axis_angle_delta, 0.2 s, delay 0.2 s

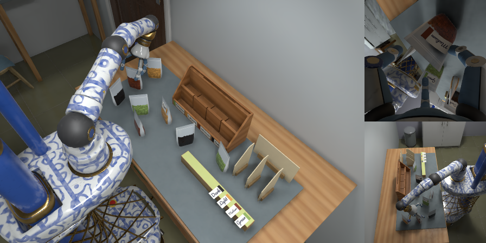R 474 321 137, -56 -4 -83, 49 -83 -29, 102, tips 0 -59 147, 51 30 147, -51 30 147. Base. Camera -37 -609 1078, 41 46 -79, 74 -67 0

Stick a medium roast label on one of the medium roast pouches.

position: 0.1 -0.9 -0.1; rotation: -0.19 -0.07 0.98 8.1; gripper: 10.2; thumb: 0.0 0.0 0.0; index: 0.0 -0.1 0.0; middle: 0.0 0.0 0.0
base: 0.0 0.0 0.0
